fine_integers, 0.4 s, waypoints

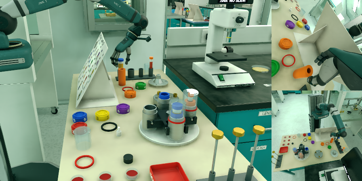R 581 -28 124, -3 17 -99, -98 -18 0, 51, tips 15 14 124, 21 80 126, 4 80 125. Base. Camera 67 -1152 485, 43 81 -39, 88 -47 0
58110,-2796,12395,-23232,19383,2039,5117,1486,1377,12434,2133,7994,12560,381,7995,12492,0,0,0

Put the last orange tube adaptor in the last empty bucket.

58198,-3121,11149,-23229,19376,2035,5110,1490,1387,12436,2131,7987,12562,378,7999,12488,12,0,1
